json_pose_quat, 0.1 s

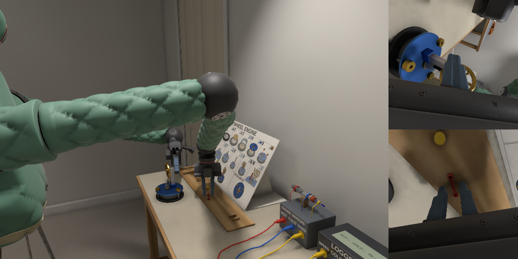R 765 71 31, -6 -12 -99, 92 -40 0, 22. L 671 182 108, -28 -84 -46, -15 -44 89, 0. Base. Camera 278 -965 615, 37 89 -26, 92 -40 -5
{"right": {"position": [0.765, 0.071, 0.031], "rotation": [0.036, 0.834, 0.548, -0.057], "gripper": 0.022}, "left": {"position": [0.671, 0.182, 0.108], "rotation": [0.511, 0.845, -0.138, -0.084], "gripper": 0.000}, "base": [0.000, 0.000, 0.000]}

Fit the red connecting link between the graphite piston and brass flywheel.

{"right": {"position": [0.765, 0.071, 0.021], "rotation": [0.036, 0.834, 0.548, -0.056]}, "left": {"position": [0.671, 0.183, 0.108], "rotation": [0.510, 0.845, -0.138, -0.084]}}
